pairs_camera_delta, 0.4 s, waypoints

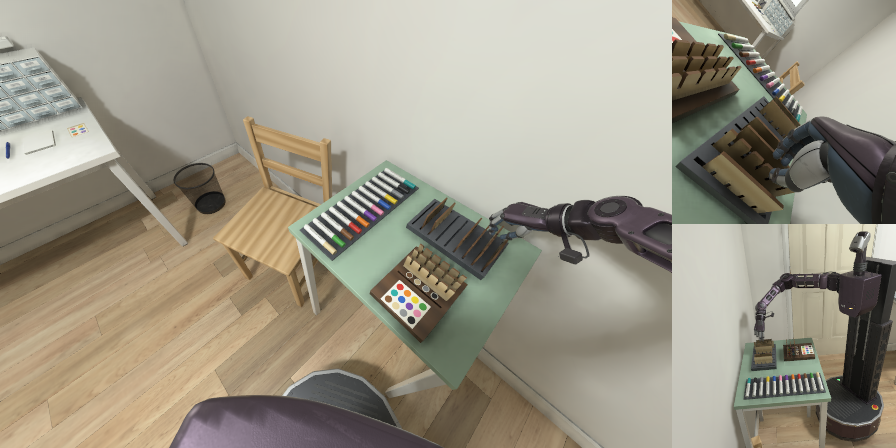R 400 23 589, 2 47 88, -69 -63 35, 11, tips 12 28 105, 20 51 105, 5 51 105, -9 34 55, -18 33 50. Base. Camera 569, 0 -61 -79

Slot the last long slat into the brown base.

position x=+1 y=+0 z=+2 rotation rx=+0.0 ry=+0.5 rz=+0.0 grip=+1 thumb thumb_x=+0 thumb_y=+0 thumb_z=+0 index index_x=+0 index_y=+0 index_z=+0 middle middle_x=+0 middle_y=+0 middle_z=+0 ring ring_x=+0 ring_y=+1 ring_z=-1 little little_x=+1 little_y=+0 little_z=-1 | base forward=+0 left=+0 turn_left=+0.0
